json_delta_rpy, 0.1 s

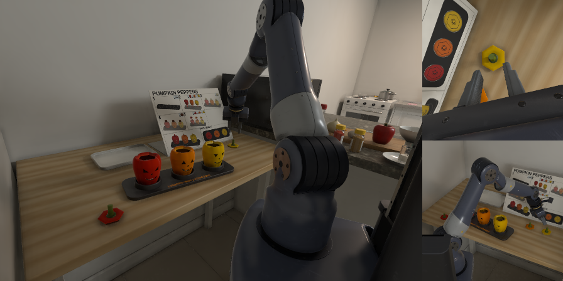R 336 -505 957, 8 -42 -90, -98 -20 1, 35. Base. Camera 116 431 1237, 32 -89 -33, -93 -35 5

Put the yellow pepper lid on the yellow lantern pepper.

{"arm": {"position": {"x": 2.1, "y": -5.9, "z": -15.0}}}
